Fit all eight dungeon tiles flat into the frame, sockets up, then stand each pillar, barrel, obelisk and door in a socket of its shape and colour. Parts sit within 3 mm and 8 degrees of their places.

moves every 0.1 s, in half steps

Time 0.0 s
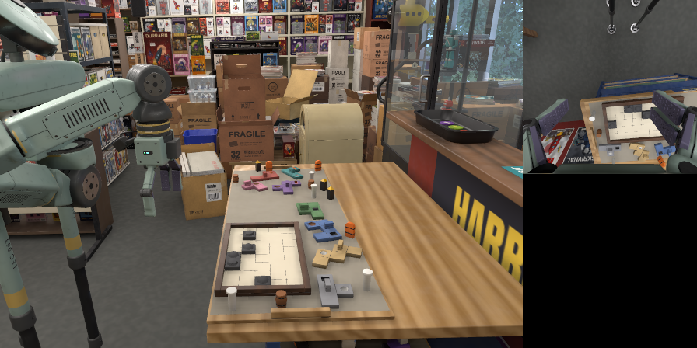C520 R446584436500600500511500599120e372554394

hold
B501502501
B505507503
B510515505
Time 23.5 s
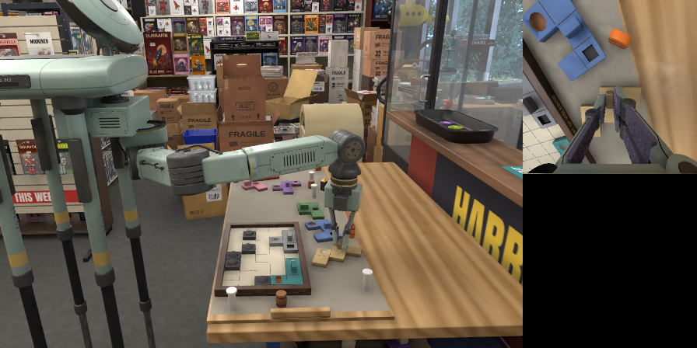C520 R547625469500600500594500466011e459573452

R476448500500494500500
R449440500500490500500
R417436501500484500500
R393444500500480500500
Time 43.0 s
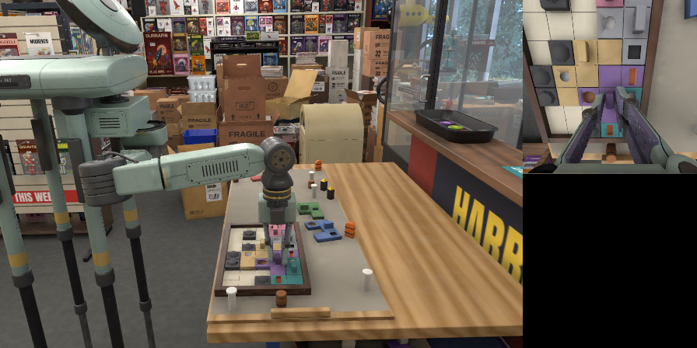C520 R506625451500600500600500499018e417573439

R500480500
R503464504500502500500
R510452513500508500500
R527454532500526500506
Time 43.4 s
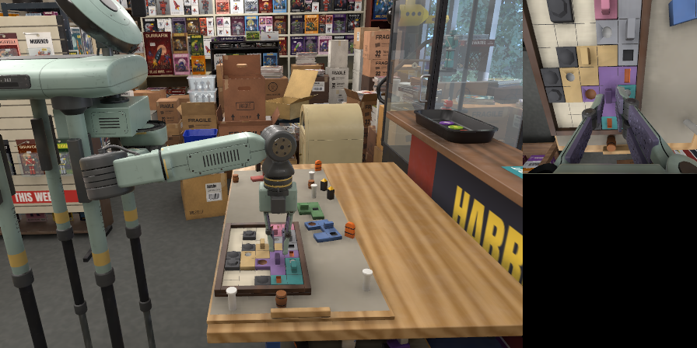C520 R507618453500600500600500495018e418569440

R552466561500552500500
R574484590500574500500
R589496608500588500500
R594504613500594500500
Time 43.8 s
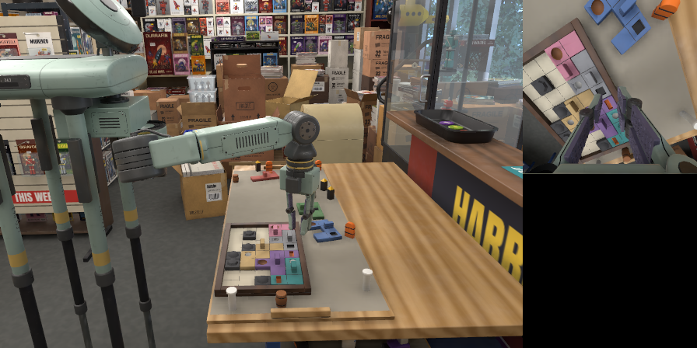C520 R521615468500600500588500452024e434562444

R594510615500596500500
R590516610500592498500
R584522602500586498500
R564522577502568498500
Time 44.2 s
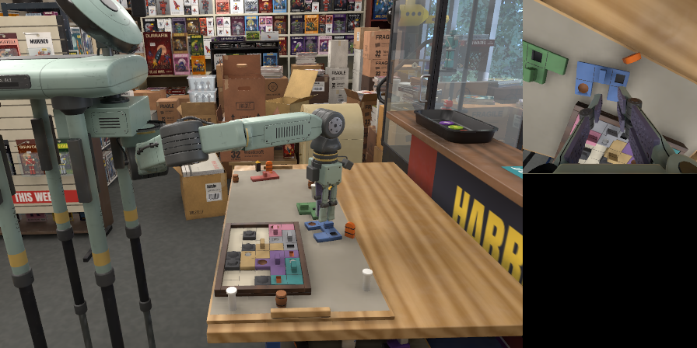C520 R541618493499600500537500407024e456558455

R539514547502542498500
R519508521500520498500
hold
R500500500500502500500
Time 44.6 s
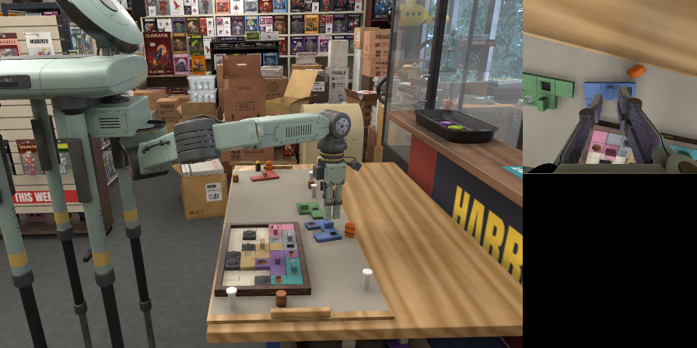C520 R544619497500600500523500403024e463558459

hold
hold
R500512498
R500522500
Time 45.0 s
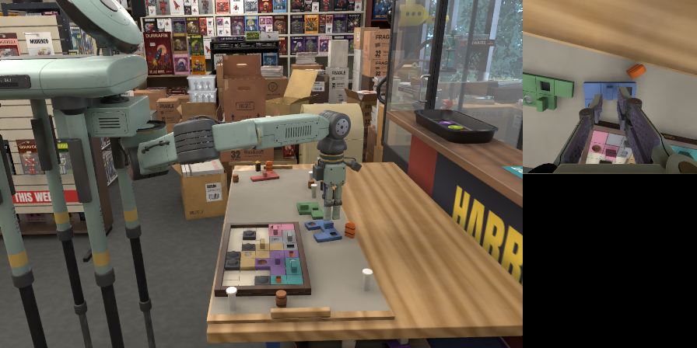C520 R544621497500600500523500403024e462558459

R500536500
R500540500500500500476
R500528500
R500512500
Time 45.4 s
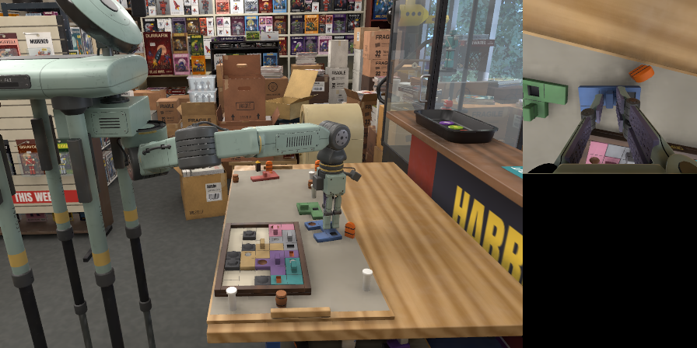C520 R544627497500600500523500403017e463561458

hold
hold
hold
R498484500
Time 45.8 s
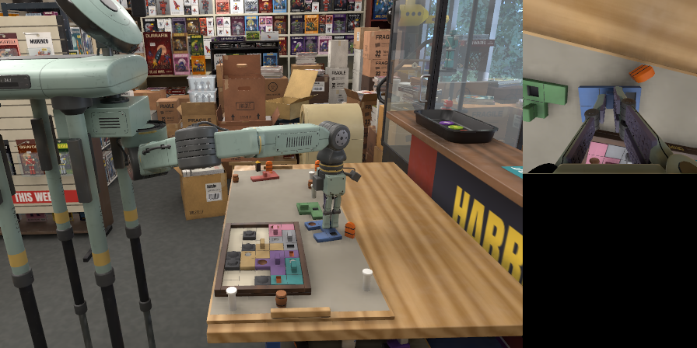C520 R544627497500600500523500403011e463561458

R494464499500496500500
R471444498500480500500
R445434498500462500500e457498472
R409430500500438500500e433504458
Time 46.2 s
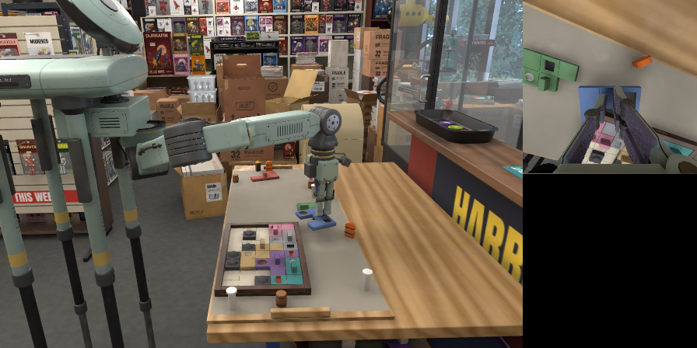C520 R537615497501600500540499409011e458558456

R382432498502420502500
R364446497500408502500
R360468497500404502500e394506457
R362510497500404502500e397526459
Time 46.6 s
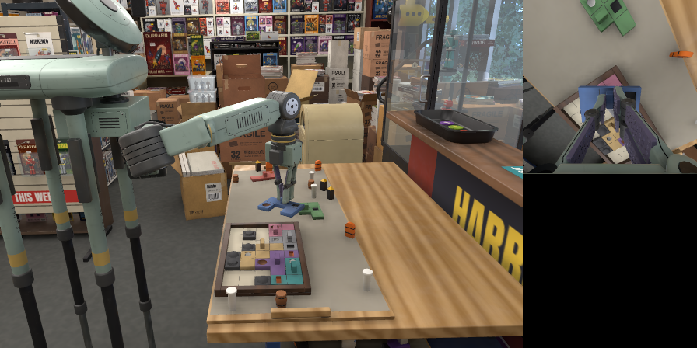C520 R510606496502600500587498451011e438559447

R368542498501408504500
R391562499501424504500
R421562500500446502500
R456548501500470502500
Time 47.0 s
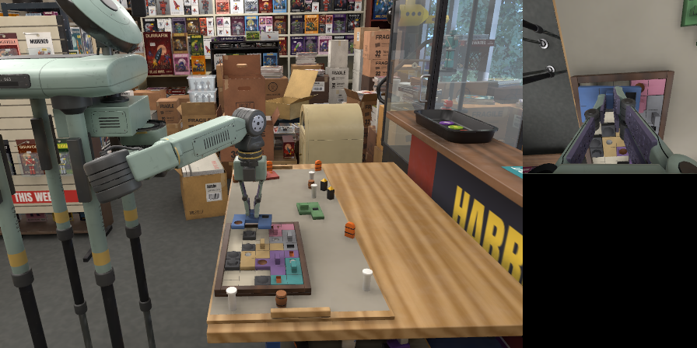C520 R489618496501600500600499497011e421570440

R482528501500486502500
hold
R500504500
hold
R500500500
hold
R500502500
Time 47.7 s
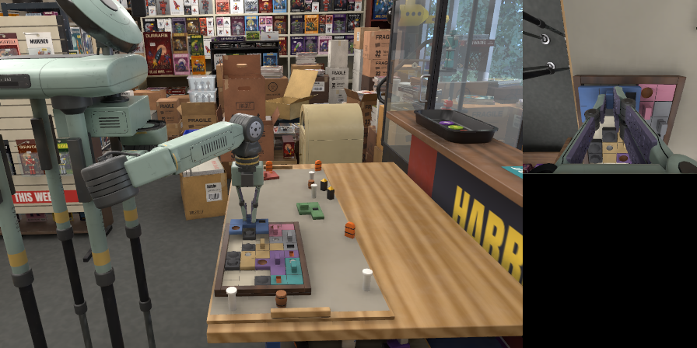C520 R488620496500600500600500500011e420573439

R500506500
R500510500
R500510500
R500510500
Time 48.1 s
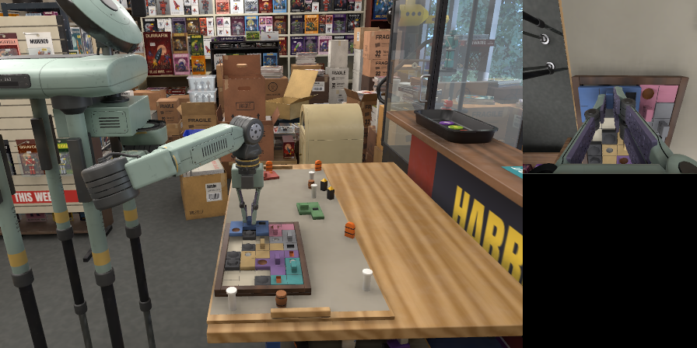C520 R489622496500600500600500500011e420574439

R500510500
R500510500
R500508500
R500508500
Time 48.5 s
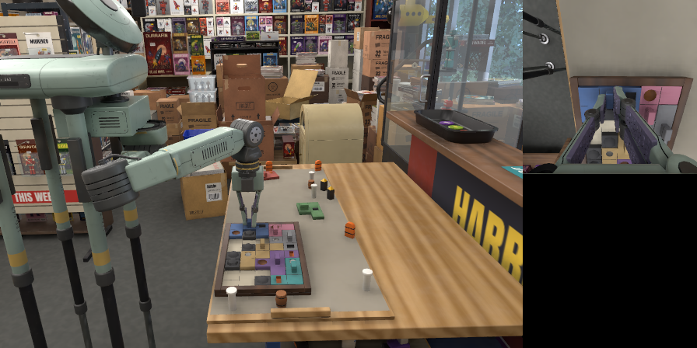C520 R488624496500600500600500500011e419575439

R500508500
R500506500
hold
hold
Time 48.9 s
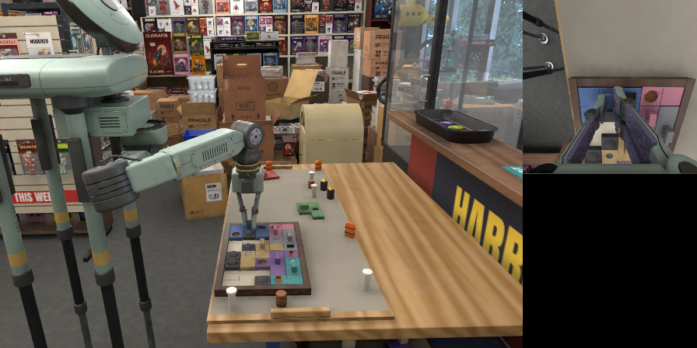C520 R488625496500600500600500500011e420575439

R500502500500502500510
R500502500500502500507
hold
hold
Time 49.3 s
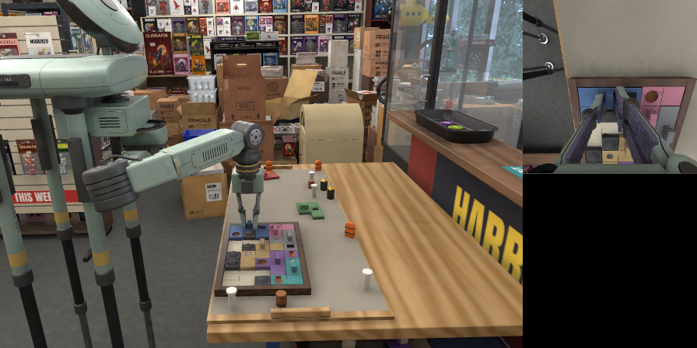C520 R488625496500600500600500499018e420575439

R500494500
R500482500
R500470500
R500462502
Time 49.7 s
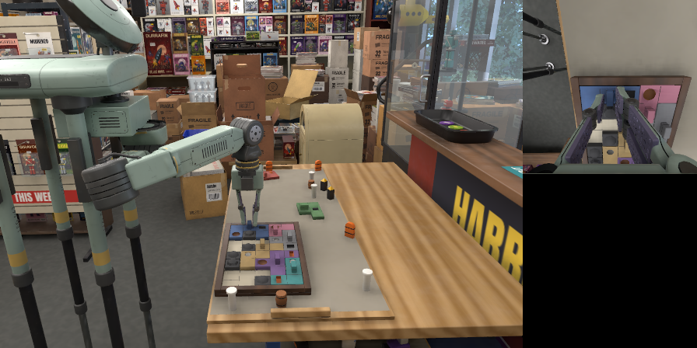C520 R488622496500600500600500499018e420573439

R500468516500498500506
R504482542500496500500
R510494575500494500500
R513500611500492500500
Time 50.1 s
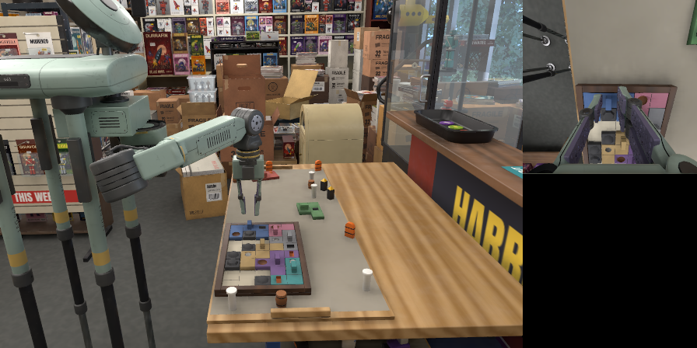C520 R489618504500600500600500501024e426569441

R514500633500490500500
R514500646500488500500
R516500647502488500500
R517500649502490500500
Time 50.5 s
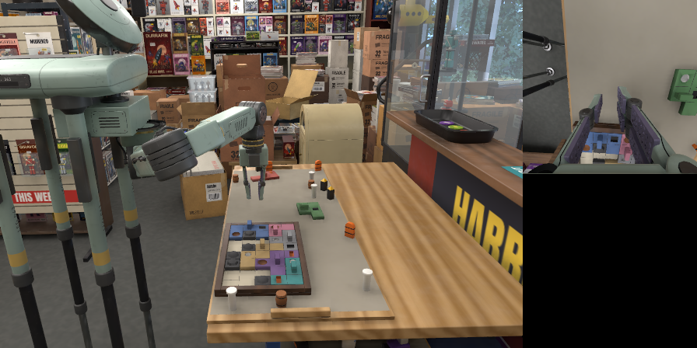C520 R492618532500600499600500509024e453561452

R516500645502490500500
R516500647502490500500e628500608
R516502643502490500500e617516614
R516504645502490500500
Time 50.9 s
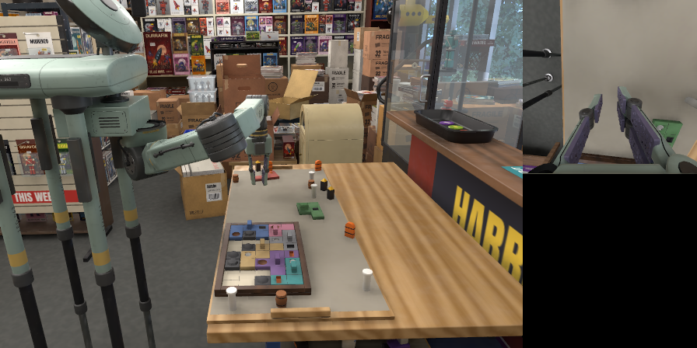C520 R495618558500600499599500515024e478559473

R517506649502488500500
R518506645502490500500
R517508639502490500500
R515508625502490498500
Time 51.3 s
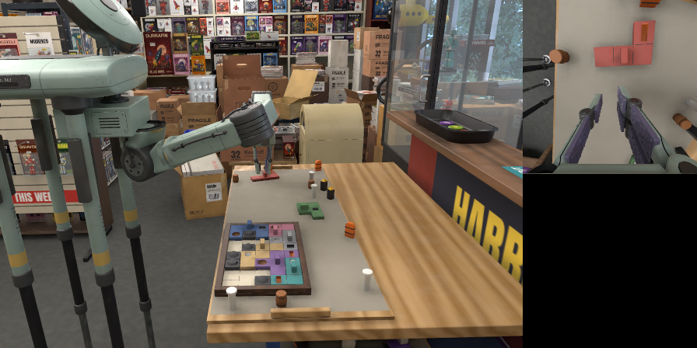C520 R499619591499600499597501523024e493558502

R511508597502492498500
R508504564
R506502527
hold
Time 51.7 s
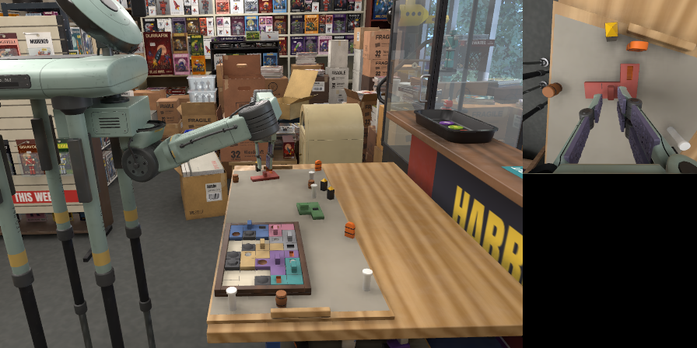C520 R500620606500600499596501526024e497559516

hold
hold
hold
R500510500500498500500
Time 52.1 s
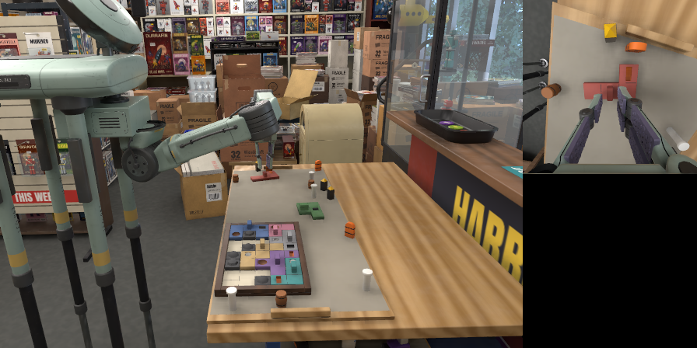C520 R500620606500600500596500526024e497559516

R500520500
R502532500500498500500
R502536500500500500476
R500526500
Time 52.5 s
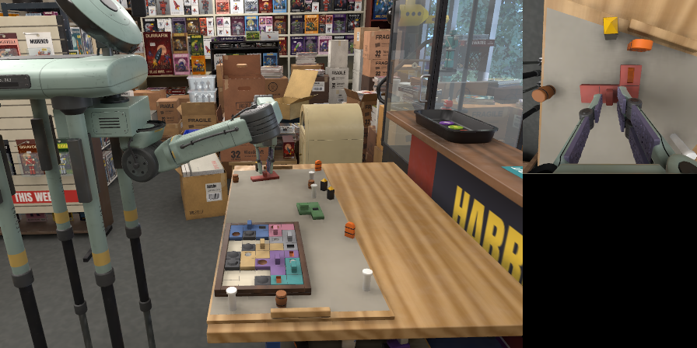C520 R501626606500600499596500527024e498561516

R500512500
hold
hold
hold
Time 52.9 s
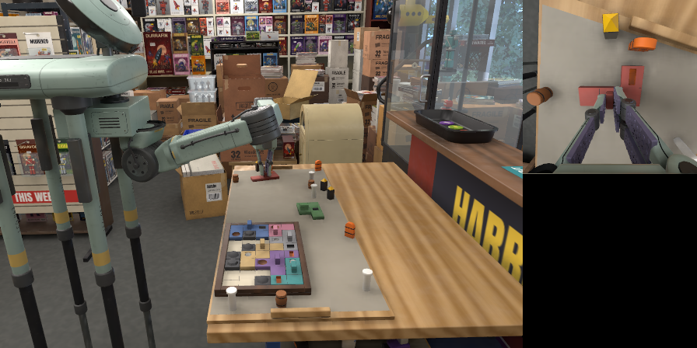C520 R501627606500600500596500527012e498562516

R500484498
R499464494500504500500
R498444476502518500500
R494434450500538500500e484482450
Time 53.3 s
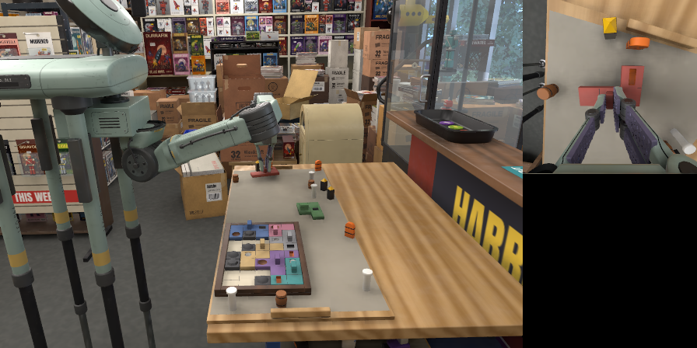C520 R500621604500600500597500522011e496559514

R491430416500564500500e476486421
R490432394500582500500e463480401
R489444378500594502500e455488388
R489460374498596502500e446492387
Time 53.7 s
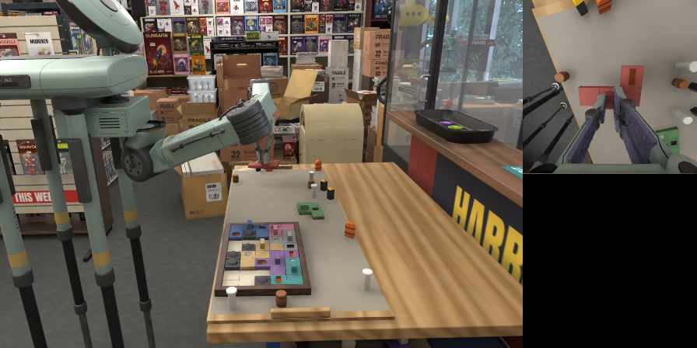C520 R498607584501600501596500470011e489556494

R489480372498598502500e430486385
R486492371498600502500e412478388
R486500371498600502500e415504392
R489502374498598502500e416520400
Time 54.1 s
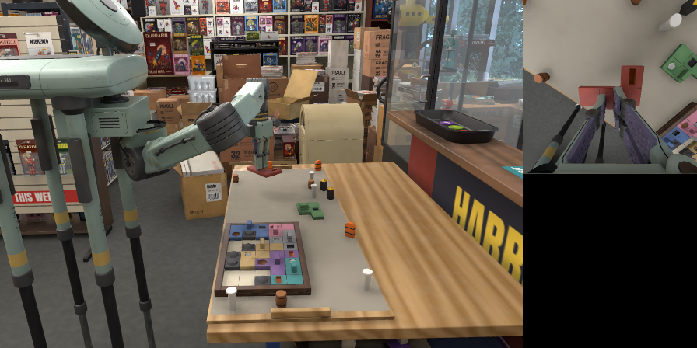C520 R496605558500600501555500416011e474554471

R489502372498598502500e401512406
R487500373498598500500e384494417
R487500373498598500500
R489500374498598500500
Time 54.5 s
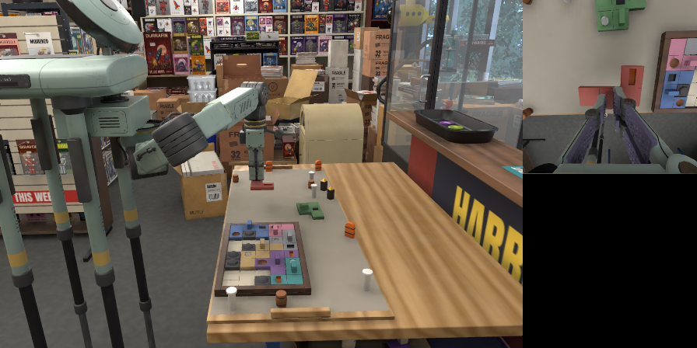C520 R493605533500600500489500401011e451555453

R489502372500598500500
R489502372500598500500
R489514372500598502500
R489526374498598502500e396506483
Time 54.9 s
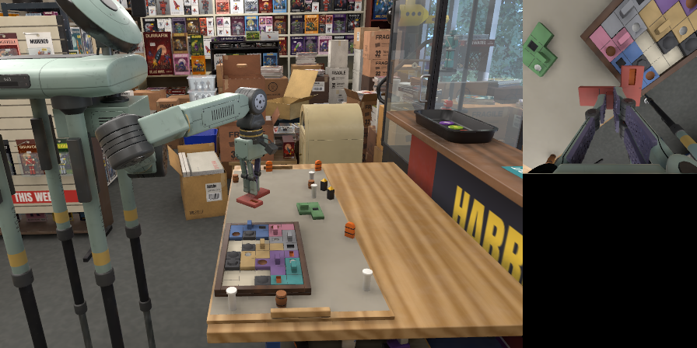C520 R491606507500600501428501431011e425554445

R489540376498596500500e414538479
R490548382498590500500e424542481
R491554402498576500500e440530489
R493550430498554500500
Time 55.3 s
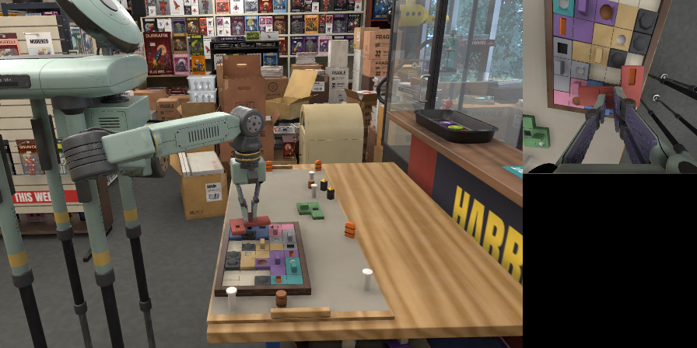C520 R489615483500600501401500487011e409560442

R496536462498530500500
R500520484
hold
hold
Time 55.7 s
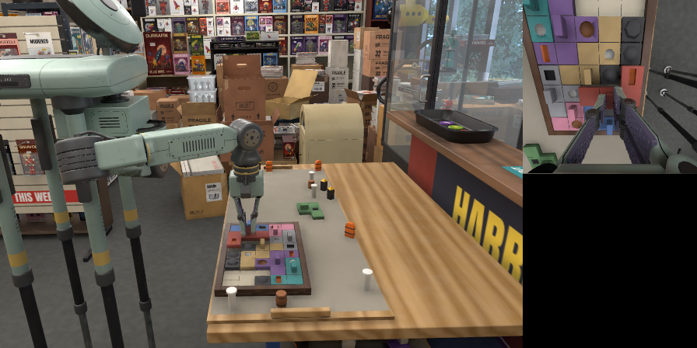C520 R488621478500600500400500500011e406562442

hold
R500502502
R500506500500500498500
R500508500
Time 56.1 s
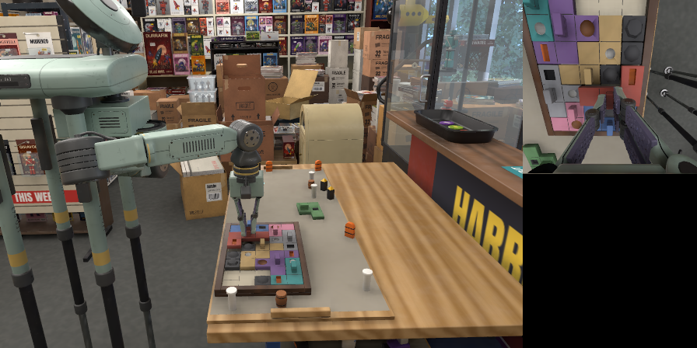C520 R488621478500600500400500500011e406562442

R500508500
R500510502
R500510500
R500510500
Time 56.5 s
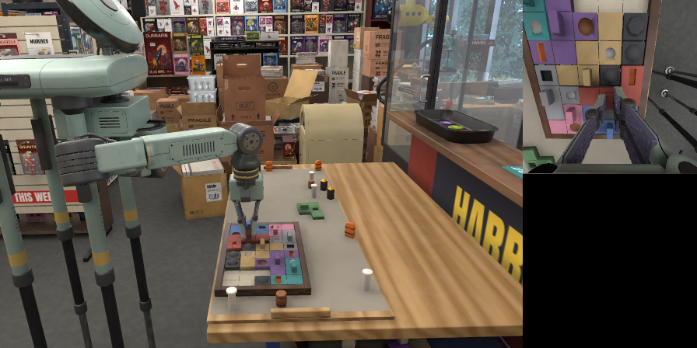C520 R488623478500600500400500500011e405563441

R500508500
R500510500
R500510500
R500508500
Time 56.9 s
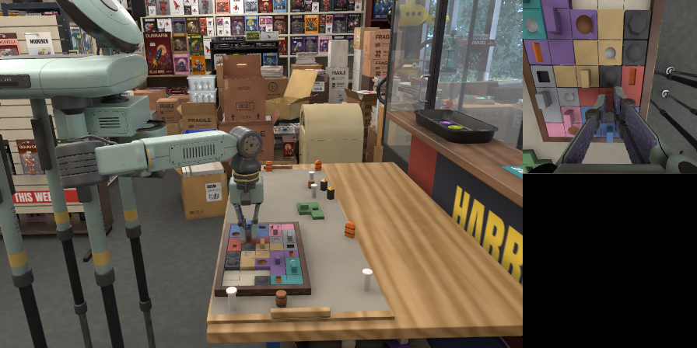C520 R488625478501600500400501500011e406564441

hold
hold
R500500500
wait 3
R500500500500500500510
R500500500500500500507
hold
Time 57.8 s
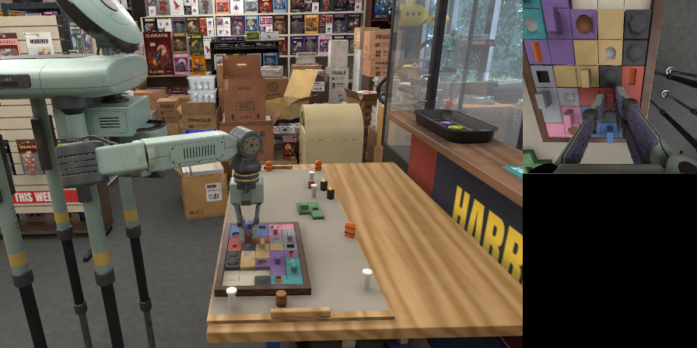C520 R489625478500600500400500500018e406564441

hold
R500494500
R500482500
R502468502500498500500
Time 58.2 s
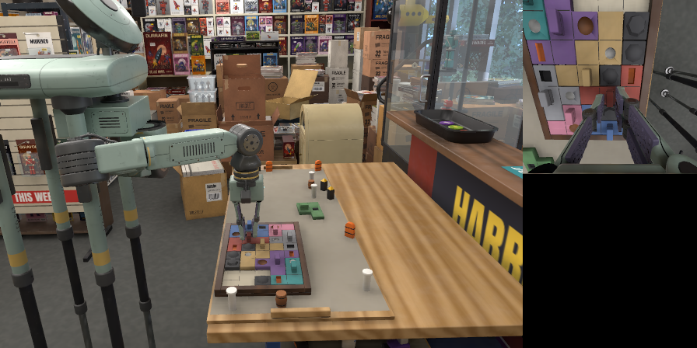C520 R488623478500600500400500500018e406563441

R507458509500492500500
R520456525500478500506
R542468548500456500500
R562484572500434500500
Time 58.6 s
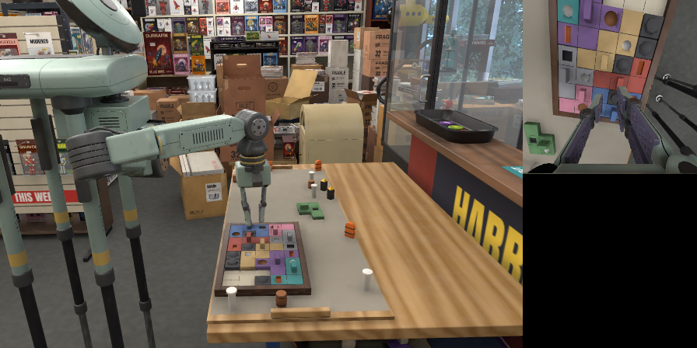C520 R493616483501600500401501484023e412560442

R576496589500418500500
R580500599500410500500
R582502603500408500500
R585506604500406500500e640524539
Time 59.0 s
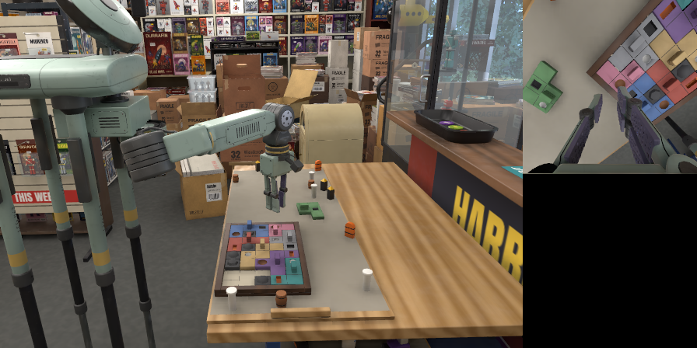C520 R511615505499600500434500425024e439562446

R586514602500406498500
R582520597500410498500
R574520588500418498500
R560518574502432500500
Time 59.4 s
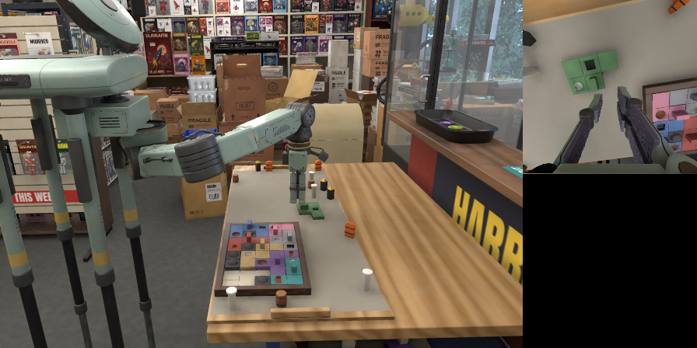C520 R527619524499600499489499401024e464567457

R539514547502456500500
R522508523502478498500
hold
R500500502500498498500
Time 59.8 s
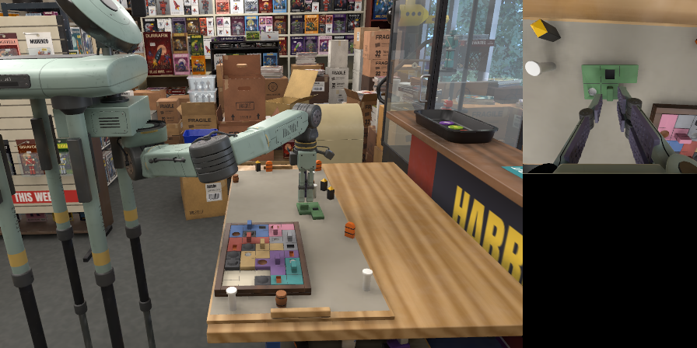C520 R531620529500600500504500400024e471569462

hold
R500500500
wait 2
R500502498
hold
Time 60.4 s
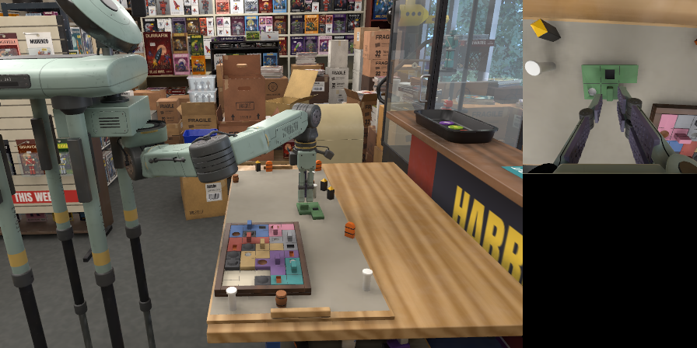C520 R530620529500600500505500400024e471569462

hold
hold
R500508500
R500520500
R500532500
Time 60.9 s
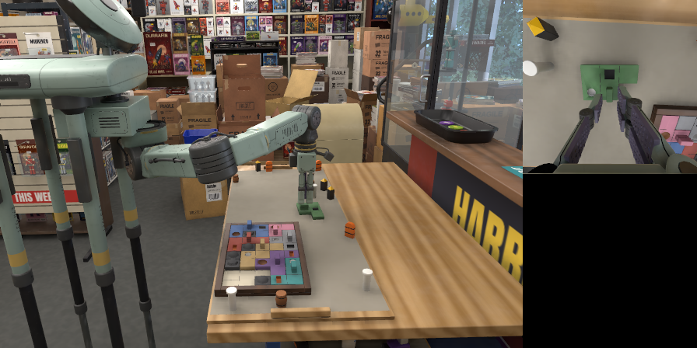C520 R530621529500600500505500400024e471570461

R502536500500500500476
R502524500
R500512500
hold
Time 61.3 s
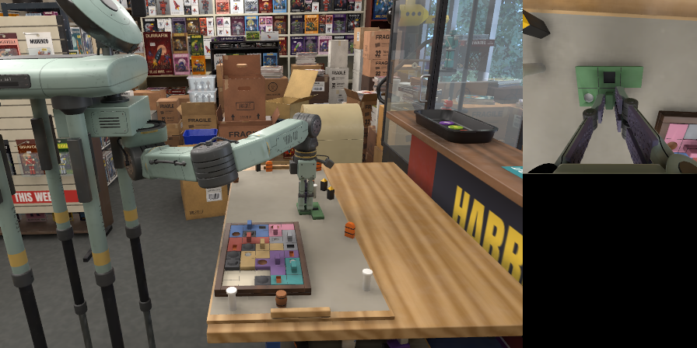C520 R531627529500600500505500400016e471572461

hold
hold
R500484498
R497466494500498500500
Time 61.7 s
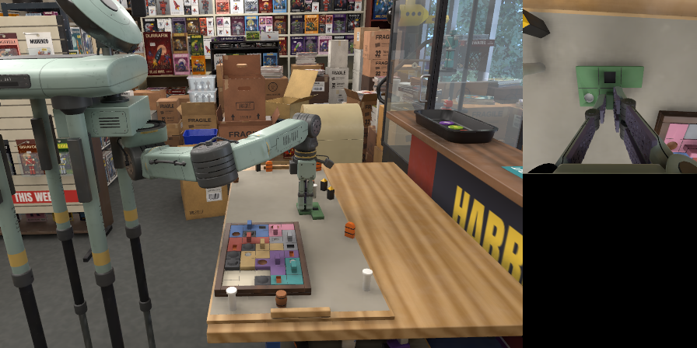C520 R531627529500600500505500400011e471572461

R488448476500488500500
R478440451500476500500
R465438416500462500500
R453446392500452500500e411484445
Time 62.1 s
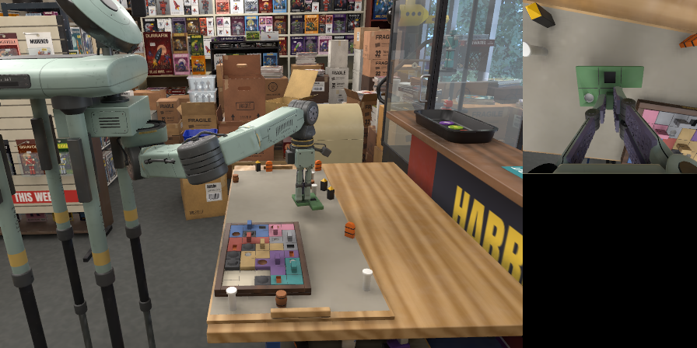C520 R528617522500600500516500401011e463568456

R445466377500444500500e394488441
R444486375500444502500e393498448
R444498373498442502500e390496456
R444500371498442502500e389498464
